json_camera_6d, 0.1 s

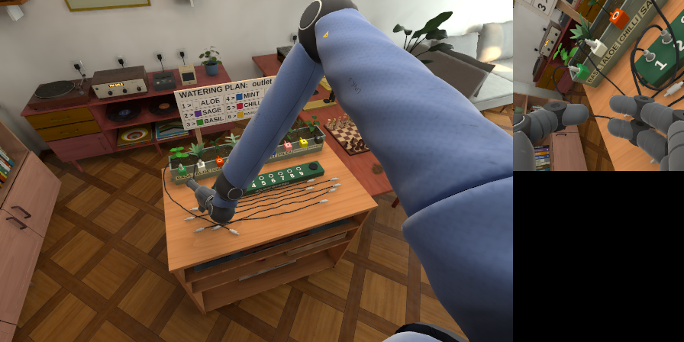R -223 79 925, -45 -14 88, 63 65 43, 22, tips 0 -23 159, 15 22 160, -15 22 160. Base. Camera 921, 0 -68 -73
{"arm": {"position": [-0.223, 0.079, 0.925], "rotation": [0.635, -0.745, 0.207, 0.625, 0.652, 0.428], "gripper": 0.022, "thumb": [0.000, -0.023, 0.159], "index": [0.015, 0.022, 0.160], "middle": [-0.015, 0.022, 0.160]}, "base": [0.000, 0.000, 0.000]}

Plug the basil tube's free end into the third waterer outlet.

{"arm": {"position": [-0.223, 0.079, 0.925], "rotation": [0.330, -0.944, 0.018, 0.825, 0.298, 0.481], "gripper": 0.023, "thumb": [0.000, -0.023, 0.159], "index": [0.015, 0.023, 0.160], "middle": [-0.015, 0.022, 0.160]}, "base": [0.000, 0.000, 0.000]}
